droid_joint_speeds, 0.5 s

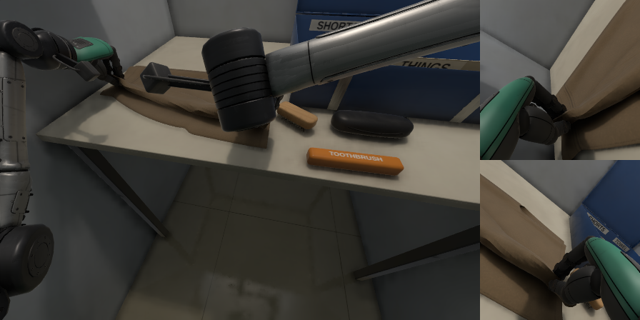R joints 150 23 -112 117 -124 85 -69, 605 -21 48, 36 -7 -93, 90 -21 37, 0, tips 17 36 125, 21 53 126, 8 50 126, -12 47 122, -28 49 109. L joints 71 25 0 87 31 -70 -26, 781 340 39, 45 15 -88, -85 36 -38, 1, tips 15 -36 125, 22 -52 126, 4 -52 126, -13 -48 122, -28 -49 109. Torso joints 34. Base. Head 0 22. Camera 290 0 264, 65 0 -76, 0 -100 0

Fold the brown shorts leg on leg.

[0.01, -0.03, -0.02, 0.10, -0.08, 0.08, 0.12, 1.00, 0.000, 0.000, 0.000, 0.000, 0.000, 0.000, 0.000, 0.000, 0.000, 0.000, 0.000, 0.000, 0.000, 0.000, 0.000, -0.12, 0.02, 0.09, 0.09, 0.12, 0.06, -0.06, 1.00, 0.000, 0.000, 0.000, 0.000, 0.000, 0.000, 0.000, 0.000, 0.000, 0.000, 0.000, 0.000, 0.000, 0.000, 0.000, 0.000, 0.000, 0.000, 0.000, 0.00, 0.00]
